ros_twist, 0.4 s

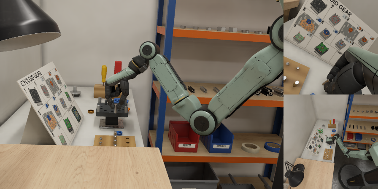R 472 445 132, 0 0 -100, 42 91 0, 0, tips 20 44 148, 22 69 150, 8 54 76, -13 51 68. Base. Camera -629 715 487, 91 -31 -26, -31 -95 7

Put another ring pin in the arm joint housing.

twist: {linear: {x: 0.191, y: -0.093, z: 0.052}, angular: {x: -0.01, y: 0.01, z: 0.09}}
gripper: {position: 0.000}
thumb: {thumb_x: 0.000, thumb_y: 0.000, thumb_z: 0.000}
index: {index_x: 0.000, index_y: 0.000, index_z: 0.000}
middle: {middle_x: 0.000, middle_y: 0.000, middle_z: 0.000}
ring: {ring_x: 0.000, ring_y: 0.000, ring_z: 0.000}
cmd_vel: {linear: {x: 0.000, y: 0.000}, angular: {z: 0.000}}
